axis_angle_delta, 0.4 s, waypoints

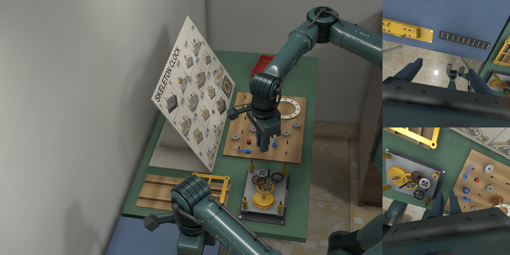R 431 -133 95, 0 0 -100, 57 -82 0, 15. L 515 307 172, 0 0 -100, 0 -100 0, 110. Base. Camera 323 913 1139, 21 -70 -68, -97 -22 -7

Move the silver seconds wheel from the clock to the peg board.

right position: -0.7 5.8 -0.6; rotation: 0.00 0.01 1.00 10.4
left position: 0.0 0.0 0.0
base: 0.0 0.0 0.0
